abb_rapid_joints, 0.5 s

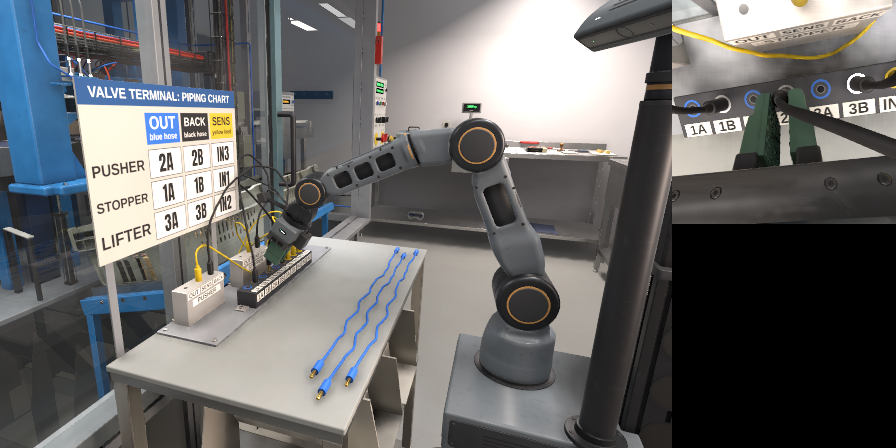R joints -6 16 99 -4 34 7, 596 48 86, 52 2 -85, 2 -100 0, 11. Torso joints 298. Base. Camera 139 861 408, 34 -90 -26, -93 -36 1
MoveAbsJ [-5.9,15.6,99.0,-3.9,34.1,7.2], vmax, fine, tool0;
g_MoveTo 11.5;
Set_torso [297.5];
Set_base [0.0,0.0,0.0];

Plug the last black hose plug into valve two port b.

MoveAbsJ [-5.9,16.3,99.8,-4.7,32.8,7.8], vmax, fine, tool0;
g_MoveTo 0.0;
